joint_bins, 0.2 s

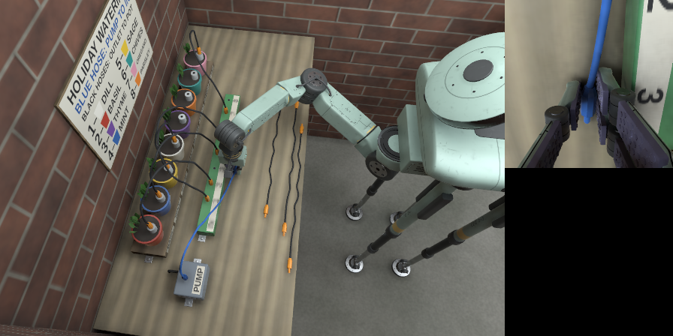R joints 39 106 -79 92 -74 102 -31, 739 77 22, -1 -4 -100, 100 -5 -1, 13. Torso joints 490. Base. Camera 601 621 1131, 6 -45 -89, -99 -13 0

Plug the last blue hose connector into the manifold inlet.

135 127 136 131 135 124 140 0 128 128 128 128
